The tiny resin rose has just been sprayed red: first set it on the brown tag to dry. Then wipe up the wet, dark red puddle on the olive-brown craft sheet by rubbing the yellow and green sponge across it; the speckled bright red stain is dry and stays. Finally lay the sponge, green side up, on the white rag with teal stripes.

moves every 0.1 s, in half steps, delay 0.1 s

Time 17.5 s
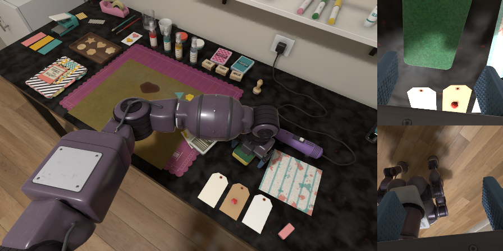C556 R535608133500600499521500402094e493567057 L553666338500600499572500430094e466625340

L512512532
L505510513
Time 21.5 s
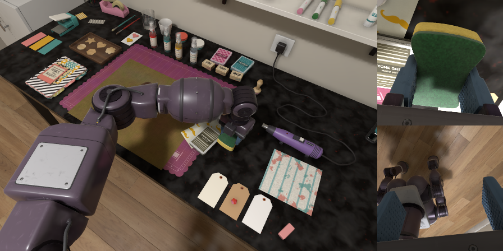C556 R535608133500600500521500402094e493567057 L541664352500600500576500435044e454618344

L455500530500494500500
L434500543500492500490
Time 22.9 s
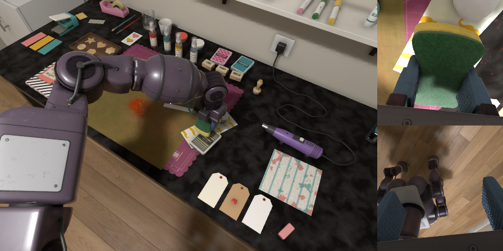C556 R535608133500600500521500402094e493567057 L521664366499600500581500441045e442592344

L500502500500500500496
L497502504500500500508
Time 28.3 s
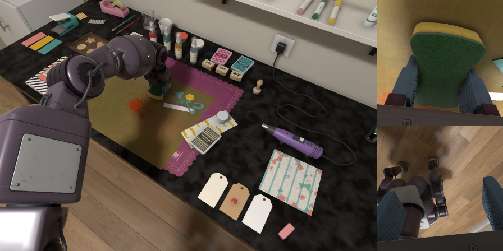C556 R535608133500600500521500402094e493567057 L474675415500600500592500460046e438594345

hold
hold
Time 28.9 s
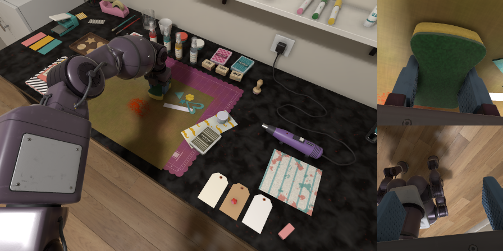C556 R535608133500600500521500402094e493567057 L474675415500600500592500460046e438594345

hold
L498488501
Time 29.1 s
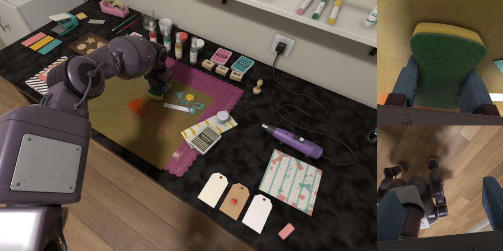C556 R535608133500600500521500402094e493567057 L474675415500600500592500460046e438594345

L501472497
R500500500 L513448486
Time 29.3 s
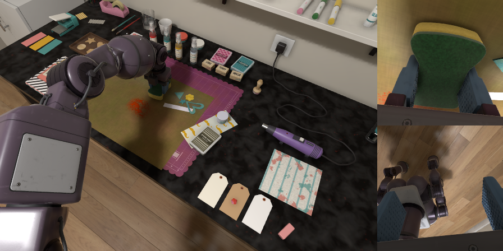C556 R535608133500600499521500402094e493567057 L474674415500600500592500460046e438594345

L531436468500502500500
L554444447500504500500
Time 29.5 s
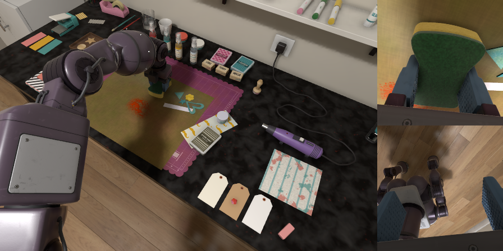C556 R535608133500600499521500402094e493567057 L475669414500600500592500460046e439589344

L570466427500504500500
L581486417500504500500
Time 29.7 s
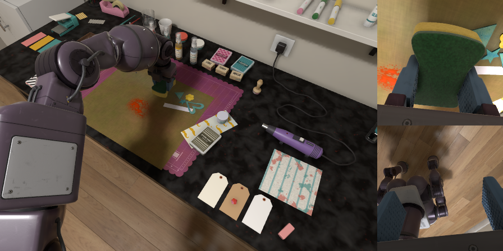C556 R535608133500600499521500402094e493567057 L481663408500600500591500458046e440582341

L585496415499506498500
L585500417497506499500
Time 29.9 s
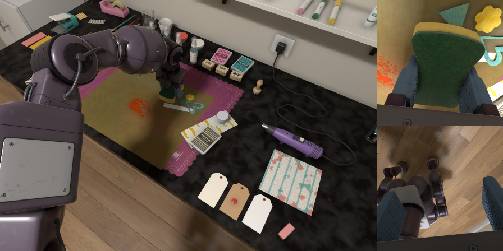C556 R535608133500600499521499402094e493567057 L490662399500600501590501457046e441577340

L585500417499506498500
L585500417500504500500
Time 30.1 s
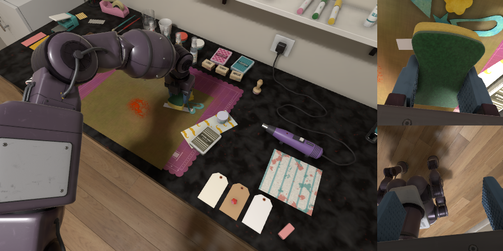C556 R535608133500600499521499402094e493567057 L498662391500600500589500455046e442576339

L587500416500504500500
L588502418498506501500
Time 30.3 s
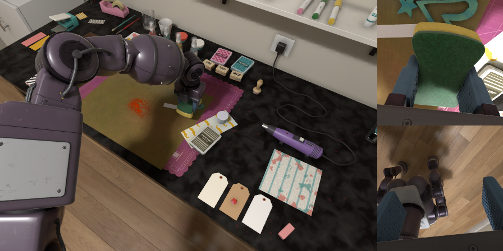C556 R535608133500600500521500402094e493567057 L507662382500600500589501454046e442576339

L589502420497506499500
L586500426499506498500
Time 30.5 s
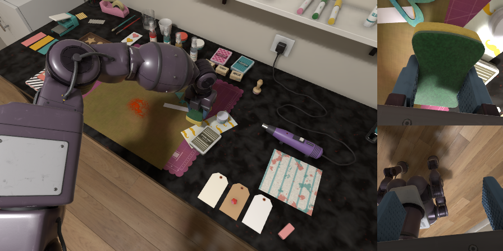C556 R535608133500600500521500402094e493567057 L516662374499600500588501452046e442582341

L583498430
L586500431502504499500
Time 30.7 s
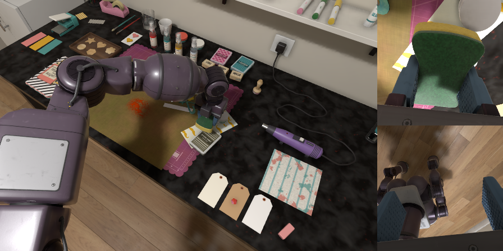C556 R535608133500600499521500402094e493567057 L524662367500600500587500451046e441595345

L590500426500506500500
L594502424500506500500
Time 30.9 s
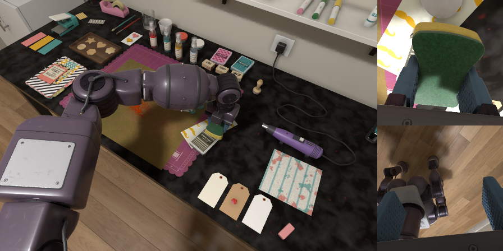C556 R535608133500600500521500402094e493567057 L532662360500600500586500450046e445607346

L595500423500506500500
L596500425500506500500
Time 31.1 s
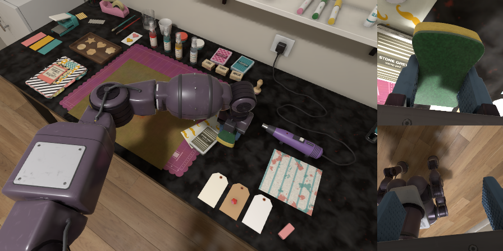C556 R535608133500600499521499402094e493567057 L542662352499600500585500448046e453616344

L598498429499506498500
L597500431
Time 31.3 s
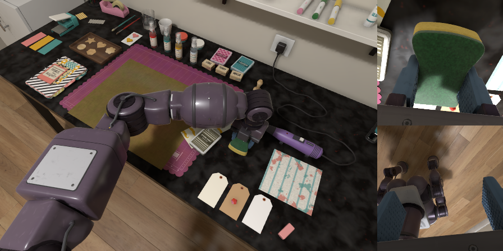C556 R535608133500600499521499402094e493567057 L551662345499600500584500446046e463622342

L597500431502504499500
L597502431502506499500
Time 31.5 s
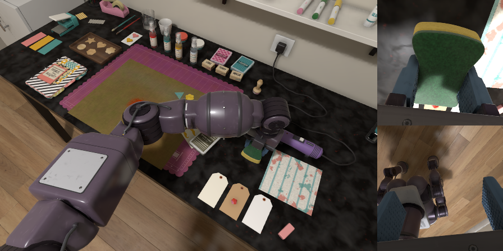C556 R535608133500600499521499402094e493567057 L561662338500600499584500445046e473626338

L598502433
L596512437500504500500
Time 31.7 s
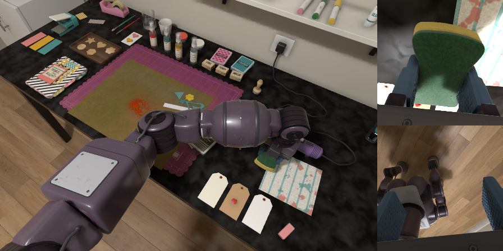C556 R535608133500600499521499402094e493567057 L571662331500600500582500443046e483629332

L592526439500506500500
L570546452
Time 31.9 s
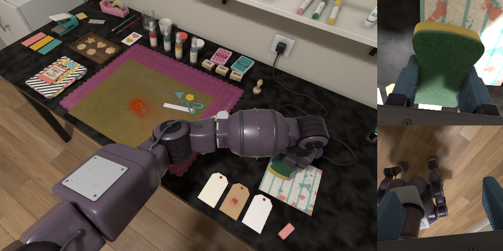C556 R535608133500600499521499402094e493567057 L581664325499600500582501442046e493630325

L545560470501504497500e537516463
L519554488
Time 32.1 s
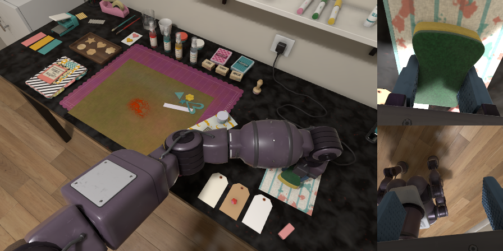C556 R535608133500600499521500402094e493567057 L587669320499600500581501441046e501631319

L505534497
L500518500
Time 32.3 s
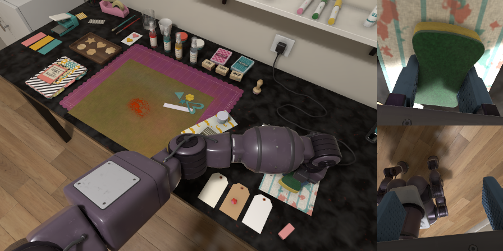C556 R535608133500600500521500402094e494567057 L589674319500600500580500440046e503633316

hold
hold
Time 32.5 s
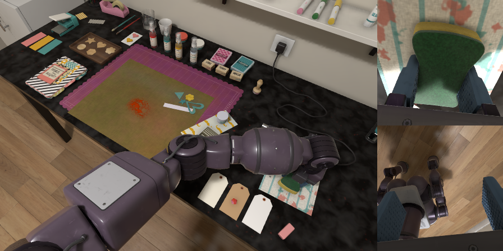C556 R535608133500600500521500402094e494567057 L589675319500600500580500440046e502634316

hold
hold
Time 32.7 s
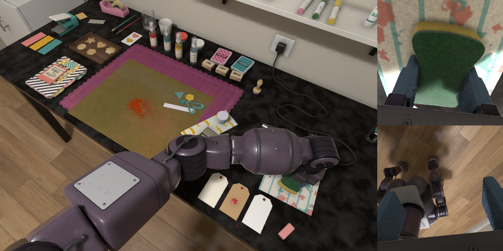C556 R535608133500600500521500402094e494567057 L589675319500600500580500440046e502634316

hold
hold
